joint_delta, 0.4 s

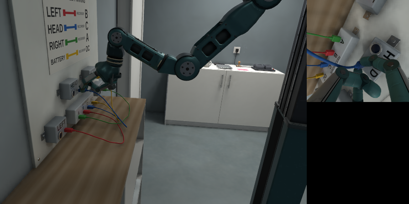R joints -16 35 83 0 -109 3, 657 159 176, 73 17 -66, 65 15 75, 22, tips 0 29 104, 12 7 149, -12 7 148. Torso joints 816. Base. Camera 182 901 455, 25 -91 -35, -96 -28 6

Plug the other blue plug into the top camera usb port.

R500516466500516500485t500500500i486491491m514492491 B500500500
